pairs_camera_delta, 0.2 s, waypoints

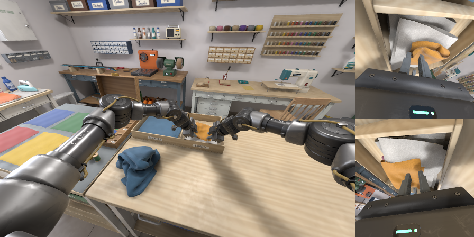R 198 109 749, -30 37 88, -21 88 -44, 20. L 114 97 766, 50 48 72, 20 -88 44, 20. Base. Camera 1453, 0 -82 -57

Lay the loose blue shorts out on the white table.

R: position x=+0 y=-4 z=-10 rotation rx=-2.0 ry=-0.7 rz=+0.1 | L: position x=-2 y=-4 z=-10 rotation rx=-2.0 ry=-0.3 rz=+0.4
